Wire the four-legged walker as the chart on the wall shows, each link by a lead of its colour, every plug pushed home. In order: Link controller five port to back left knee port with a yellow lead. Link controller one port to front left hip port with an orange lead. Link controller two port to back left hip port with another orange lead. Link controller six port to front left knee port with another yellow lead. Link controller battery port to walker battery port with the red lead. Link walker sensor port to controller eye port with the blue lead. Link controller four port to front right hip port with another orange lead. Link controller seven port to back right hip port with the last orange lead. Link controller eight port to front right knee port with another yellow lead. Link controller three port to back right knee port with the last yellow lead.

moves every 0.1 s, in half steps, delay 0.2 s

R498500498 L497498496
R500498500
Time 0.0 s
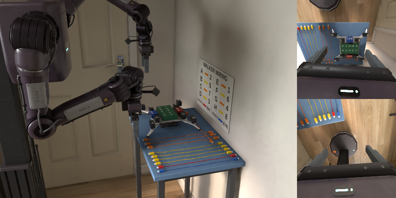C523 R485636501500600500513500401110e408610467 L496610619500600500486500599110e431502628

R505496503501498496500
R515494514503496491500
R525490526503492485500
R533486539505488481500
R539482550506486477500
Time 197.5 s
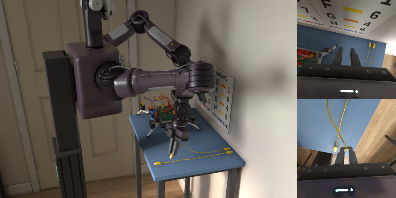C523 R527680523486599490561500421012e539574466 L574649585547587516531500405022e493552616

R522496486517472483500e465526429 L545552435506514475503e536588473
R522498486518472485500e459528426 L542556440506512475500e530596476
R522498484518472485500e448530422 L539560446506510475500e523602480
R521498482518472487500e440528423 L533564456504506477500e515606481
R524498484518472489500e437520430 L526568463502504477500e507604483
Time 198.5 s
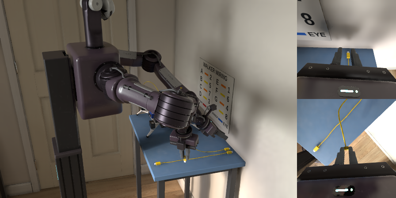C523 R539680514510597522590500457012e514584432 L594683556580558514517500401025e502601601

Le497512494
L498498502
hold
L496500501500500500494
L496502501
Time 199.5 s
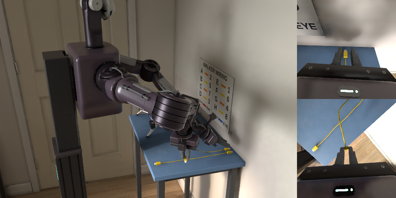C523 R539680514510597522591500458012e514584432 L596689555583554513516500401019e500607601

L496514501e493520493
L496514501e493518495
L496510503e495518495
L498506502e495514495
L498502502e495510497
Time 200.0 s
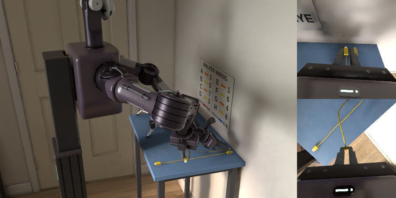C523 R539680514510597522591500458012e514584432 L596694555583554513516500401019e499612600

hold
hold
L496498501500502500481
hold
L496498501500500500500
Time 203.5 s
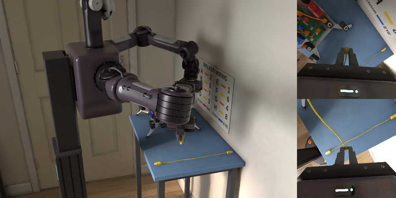C523 R534662533505592538599500487012e518580435 L552650596503600503584500446012e491567635

R456468593510482500500 L454486528481472509500e461476541
R452476594508486501500 L452486529481470509500e457480542
R450482594506488501500 L452488529481470507500e449488548
R450484594506490499500 L452490527481470505500e447506554
R448484595506490499500 L456494526478470504500e445520554
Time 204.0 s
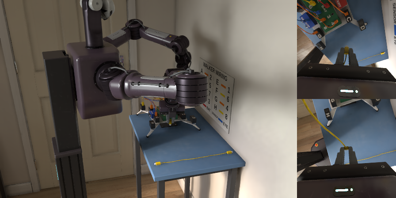C523 R522654559497589546600501505012e534574455 L540647604496599485596500472012e478561648

R450486594506490501500 L458504528478472504500
R451490592504490501500 L462516529478472502500
R452500588506490501500e518502600 L468528528478472500500
R461522578506490501500e511514587 L474548527478474500500
R472546562506490501500e507532572 L482562525480476500500
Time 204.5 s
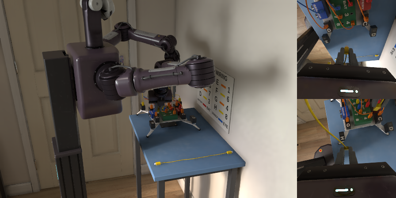C523 R509652585492587550599500514012e543571485 L530650612500593464600500500012e461569663

R484562546506492501500 L488570524481478497500
R491566530504494499500 L492568522481480497500
R495554519504494499500 L493556516485484497500
R496538511 L496538511491488495500
R498518502 L497516505
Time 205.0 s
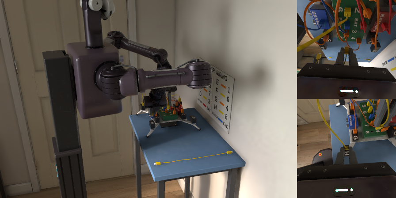C523 R504667598488584552598500522012e544582499 L527668619510585448598500520012e449582670

hold
hold
hold
R500500498
R502500498 L499498496
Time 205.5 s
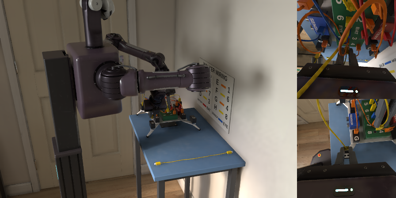C523 R504670599488584552598500522012e544584500 L527670620513584447597500523012e448584670

L501498496
hold
R499498496 L499498496
hold
hold
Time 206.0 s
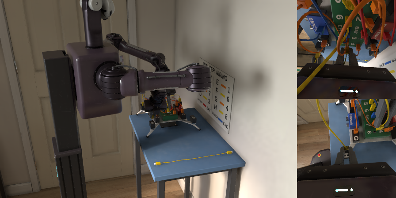C523 R505670599488584552598500522012e544584499 L527670620512584447597500522012e448584670

R498500498 L497500496
R496504499 L497504496
R495508497502498500500 L497508496498500500500
R493510497 L497510494
R495510497 L497512494
R497510496 L497512496
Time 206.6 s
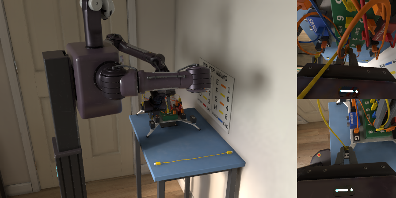C523 R504672599487584553597500523012e544585499 L527672619512584447597500522012e449585670

R500512498 L498512498
R500514498e501506504 L498514498
R500516498e499504506 L498516498
R498516498 L500516498
R498512498 L500512498
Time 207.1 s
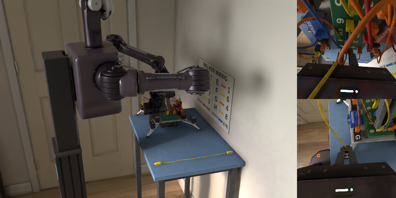C523 R504674598488583554597500523012e544587500 L527674619513583446597500522012e449586670

hold
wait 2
R500514498
R500516498
hold
hold
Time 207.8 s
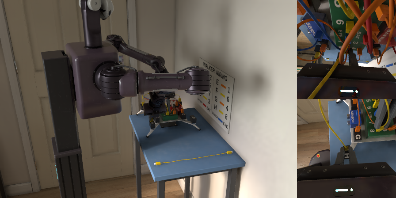C523 R504674598488583554597499523012e544587499 L527674619513583446597500522012e449586670

R500506498 L498504498
R498498498 L498498498
R497496496 L497496496
hold
hold
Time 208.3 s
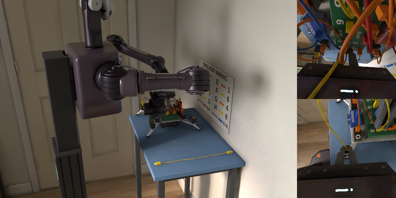C523 R504674599487584553597500523012e544587500 L527674619512583446597500522012e449586670

hold
R499496496500500500515 L498496498500500500514
R499496496500500500507 L498496498500500500507
hold
hold
hold
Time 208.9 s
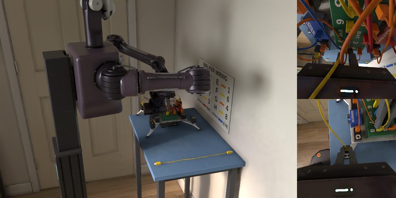C523 R504674599488584553597500523020e544586500 L527674619512584447597500523016e449586670

R498500498
R500498498 L500498498
R501488492 L499488504
R503474481 L496472513
R506452466e502468463 L492452526
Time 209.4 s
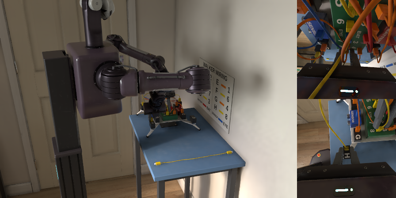C523 R504673598487584553597500523019e544586499 L527673620512584447597500523019e448585670

R508434456e499452449 L494434534504502499500
R509422450498500500500 L511428527513512502500
R511416447494500499500 L529432515519522505500
R516418440487502498500 L542434507525526506500
R515428436483508497500e483438460 L541438505527526503500
